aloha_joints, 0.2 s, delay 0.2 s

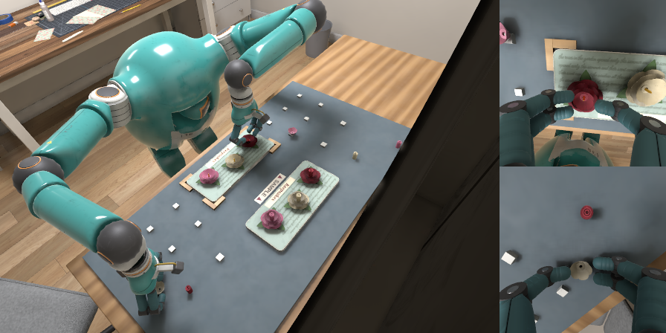R joints 120 80 -80 72 99 -95 56, 605 -401 19, 0 -2 -100, 81 -59 2, 28, tips 0 -24 130, 12 21 131, -12 21 130. L joints 145 54 -89 115 -63 85 8, 401 45 49, -2 6 -100, 17 -98 -6, 26, tips 0 24 130, 12 -19 131, -12 -19 131. Torso joints 319. Base. Camera 947 -353 715, -52 37 -77, 65 76 -7
[2.538, 0.942, -1.546, 2.001, -1.103, 1.483, 0.138, 0.20, 0.000, 0.024, 0.130, 0.012, -0.019, 0.131, -0.012, -0.019, 0.131, 2.092, 1.390, -1.391, 1.249, 1.735, -1.653, 0.969, 0.22, 0.000, -0.024, 0.130, 0.012, 0.021, 0.131, -0.012, 0.021, 0.130, 0.319, 0.000, 0.000, 0.000]

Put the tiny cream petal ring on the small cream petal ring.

[2.541, 1.065, -1.529, 1.993, -1.083, 1.542, 0.086, 0.34, 0.000, 0.031, 0.130, 0.012, -0.029, 0.131, -0.012, -0.029, 0.131, 2.088, 1.391, -1.390, 1.249, 1.735, -1.649, 0.969, 0.12, 0.000, -0.018, 0.130, 0.012, 0.013, 0.131, -0.012, 0.013, 0.131, 0.319, 0.000, 0.000, 0.000]
